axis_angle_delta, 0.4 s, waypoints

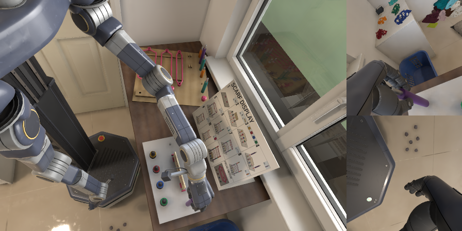R 66 -225 464, -81 12 -58, 50 -38 -78, 96, tips 15 -12 123, 21 106 124, 4 106 125, -13 107 122, -28 104 102. L 562 -193 883, 0 -2 -100, -62 79 -1, 12, tips 15 -33 124, 21 -60 125, 4 -60 125, -12 -54 121, -28 -56 109. Base. Camera 425 -333 1656, -1 53 -85, 97 22 12

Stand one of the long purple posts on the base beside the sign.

right rotation: -1.00 0.00 0.00 0.1; thumb: 0.0 0.0 0.0
left position: 0.0 0.0 -1.1; gripper: 0.0; thumb: 0.1 -1.3 -0.4; index: -0.1 0.9 -0.3; middle: 0.0 0.5 -0.2; ring: 0.0 -0.1 0.0; little: 0.0 0.0 0.0
base: 0.0 0.0 0.0
